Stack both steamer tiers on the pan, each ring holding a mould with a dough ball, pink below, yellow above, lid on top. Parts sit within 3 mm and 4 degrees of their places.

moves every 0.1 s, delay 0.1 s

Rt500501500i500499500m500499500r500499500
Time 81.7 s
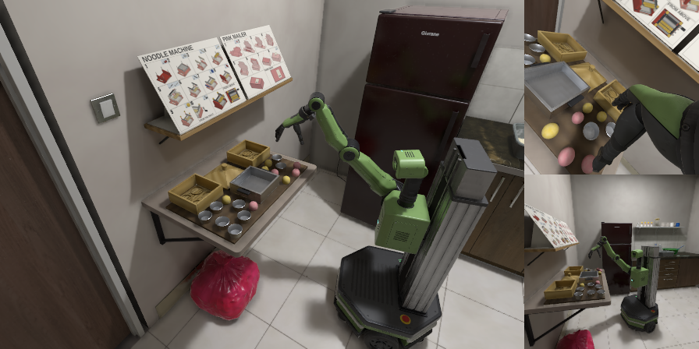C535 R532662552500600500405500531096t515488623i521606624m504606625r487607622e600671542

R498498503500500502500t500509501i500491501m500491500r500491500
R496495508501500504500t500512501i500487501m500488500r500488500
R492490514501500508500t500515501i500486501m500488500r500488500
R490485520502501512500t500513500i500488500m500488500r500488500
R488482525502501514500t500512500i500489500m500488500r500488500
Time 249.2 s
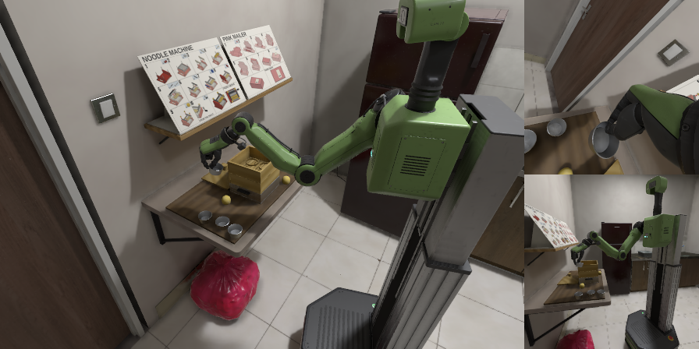C535 R452650482483597516402484491000t515542624i516553625m507545563r490543556e541648467

R540500535496516497500
R540504536496517497500
R541505536497518496500
R541505536498518496500
R541505536500517497500
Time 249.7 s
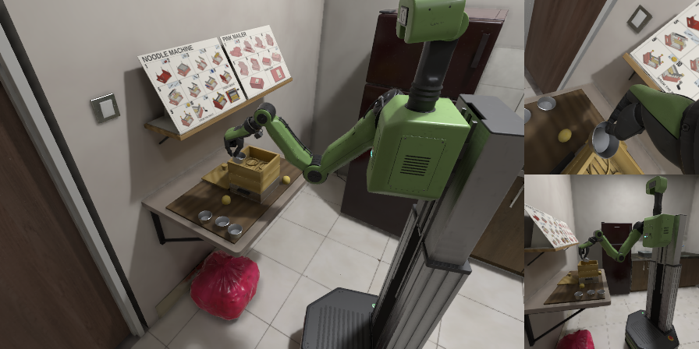C535 R474648500490599513403488522000t515542624i516553625m507545563r490543556e552655480

R541506536501517496500
R538510534500517495500
R533516530499516493500
R524520523499512492500
R513520513498507492500
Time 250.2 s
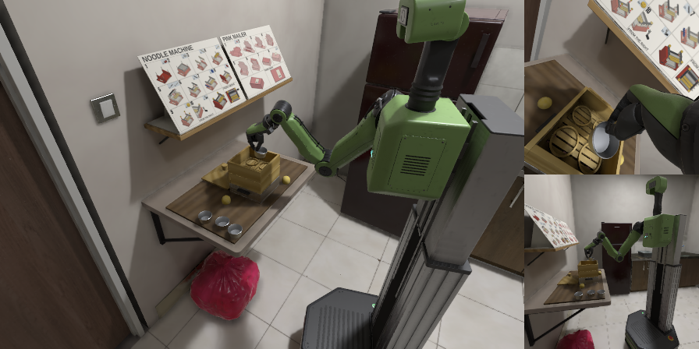C535 R495653518503599513415495552000t515542624i516553625m507545563r490543556e566658496

R505514505498504494500
R501506501
R500501500
hold
hold
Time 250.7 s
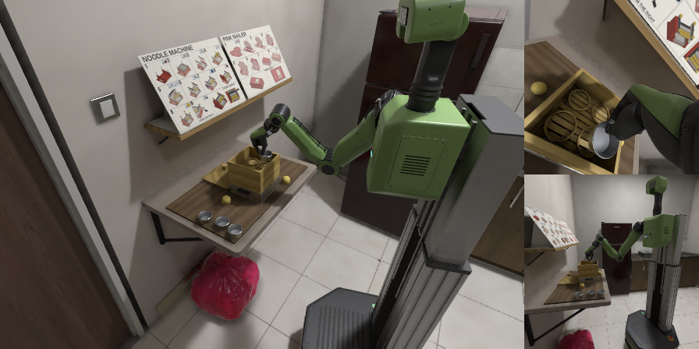C535 R499660522511599510419504558000t515542624i516553625m507545563r490543556e569658498

hold
hold
R500500500500500500500
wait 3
R499507500
R499515500
R500519500
R500519500
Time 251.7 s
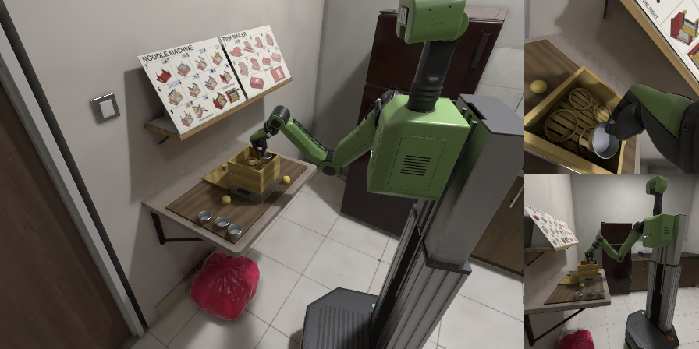C535 R498663522511599510418504558000t515542624i516553625m507545563r490543556e570659497

R500516500500500500500
R499511500
R499508500500500500500
R498506500t504520491
R499503500
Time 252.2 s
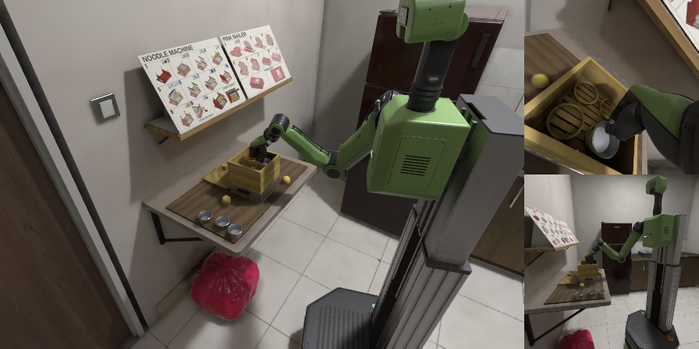C535 R498671522511599509418504557000t515542624i516553625m507545563r490543556e574661496

hold
hold
R500501500500500500500
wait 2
Rt502510496i502490496
Rt500499500i500499500
Rt500499500i500501500
Rt500498500i499503500
Rt500497500i499504500
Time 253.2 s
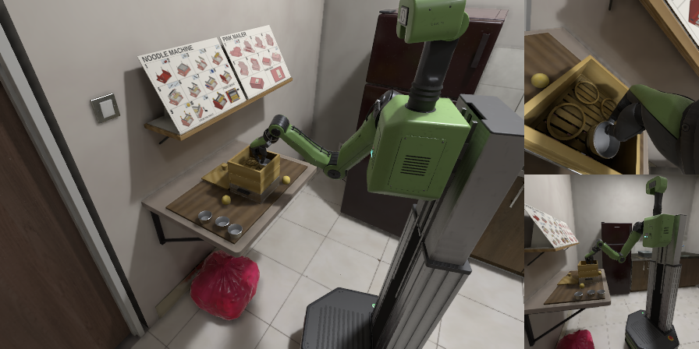C535 R498671522511599509418504557000t514540624i516555625m507545563r490543556e574661496

Rt500497500
Rt501496500i500502500m500500501
Ri500502500m500501503r500498505
Rt501497500m500499506r500497506
Rm500497506r500497507
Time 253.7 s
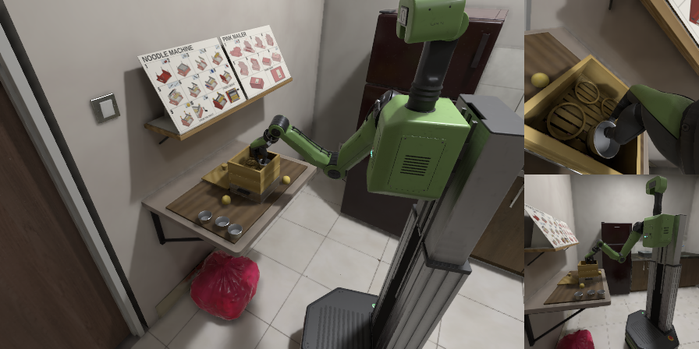C535 R498672522511599509418504557002t515535624i516559625m507545564r490543557e575661496

Rt500498501m500499506r500499506
Rm500500505
hold
Ri500501500
Rm499500501
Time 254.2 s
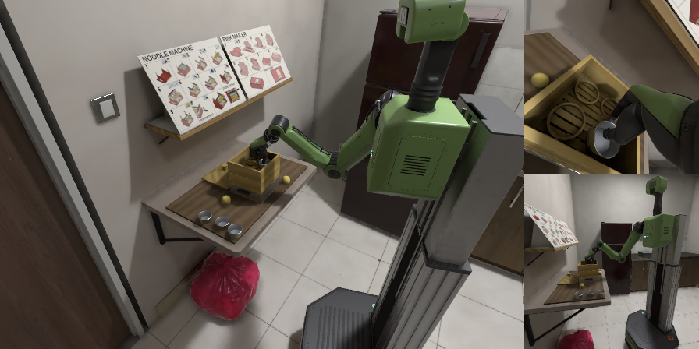C535 R498672522511599509418504557004t515533625i516560625m507544573r490540565e574661496

R500496500t500499500i500502500
R500490500
R500484500501500500500i499501500
R500480499501500501500
R500475499502500502500
R501469499503499505500
